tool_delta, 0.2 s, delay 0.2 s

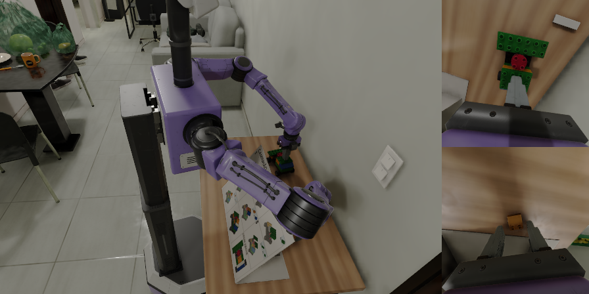R 309 887 528, -17 98 -9, 44 0 -90, 48. L 336 841 901, 1 100 0, 95 -1 32, 0. Base. Camera 934, 2 66 75, 100 -3 0

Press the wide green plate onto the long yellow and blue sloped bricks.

R501500501500500500500 L502500514501500500500 B500500500
